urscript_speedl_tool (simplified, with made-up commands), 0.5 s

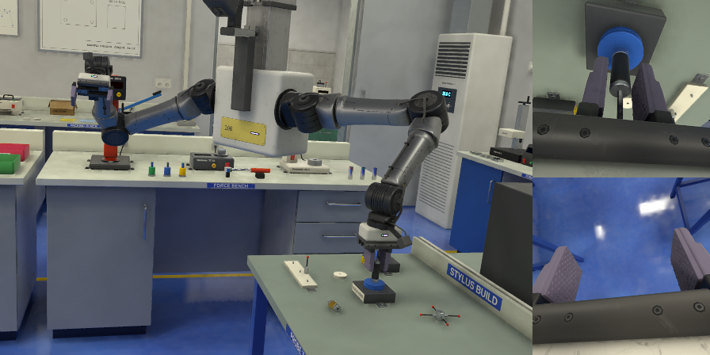R -527 181 1771, 13 57 -81, -98 -4 -18, 94. L 319 499 1375, 0 100 0, -97 0 -23, 28. Base. Camera 1384, 2 21 98, 100 -8 0

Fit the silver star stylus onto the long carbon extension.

right: speedl(in_tool([0.000, 0.000, 0.000, 0.00, 0.00, 0.00]), a=5)
right: rq_move(0)
left: speedl(in_tool([0.036, -0.030, -0.126, 0.01, 0.16, -0.22]), a=5)
left: rq_move(158)
set_base([0.000, 0.000, 0.000])
